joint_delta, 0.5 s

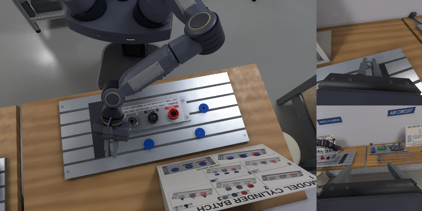R joints 91 1 -4 108 63 97 47, 237 -498 274, 91 30 -30, 31 -95 -2, 110. L joints 12 63 44 87 66 -50 81, 673 64 70, 71 -3 -71, -4 -100 0, 15. Torso joints 535. Base. Camera 759 202 876, -32 1 -95, -10 99 4

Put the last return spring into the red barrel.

R500501500501500499499500 L624382514714438469652485 B500500500
